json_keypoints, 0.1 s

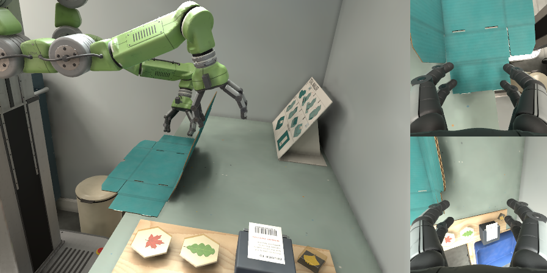R 676 -117 1102, 34 11 -93, 94 -5 34, 105, tips 19 -61 147, 18 60 147, -18 60 147, -18 -59 146. L 471 274 868, -4 -42 -91, -99 15 -2, 90, tips 18 53 147, 18 -54 147, -18 -51 146, -18 53 147. Base. Camera 726 -888 1381, -11 91 -41, 99 15 7
{"right": {"points": [634.9, -130.6, 1213.4, 617.5, -113.6, 1080.3, 734.9, -120.1, 1122.8], "thumb": [18.7, -60.9, 146.7], "index": [18.4, 60.1, 146.8], "middle": [-18.4, 60.5, 146.8], "ring": [-18.4, -59.2, 146.4]}, "left": {"points": [476.6, 324.5, 976.3, 417.0, 282.4, 866.2, 526.0, 265.6, 868.9], "thumb": [18.4, 52.6, 146.8], "index": [18.4, -53.8, 146.5], "middle": [-18.4, -51.4, 146.5], "ring": [-18.4, 52.5, 146.9]}, "base": [0.0, 0.0, 0.000]}

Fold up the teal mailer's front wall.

{"right": {"points": [607.7, -190.3, 1196.4, 590.3, -157.7, 1069.7, 695.4, -167.2, 1100.4], "thumb": [18.7, -55.4, 146.7], "index": [18.4, 48.6, 146.8], "middle": [-18.4, 48.9, 146.8], "ring": [-18.4, -46.7, 146.4]}, "left": {"points": [478.8, 302.1, 981.9, 421.1, 275.1, 868.2, 518.1, 243.8, 872.1], "thumb": [18.4, 51.6, 147.3], "index": [18.4, -40.1, 146.5], "middle": [-18.4, -41.2, 146.5], "ring": [-18.4, 39.7, 146.4]}, "base": [-0.2, -0.2, 0.000]}
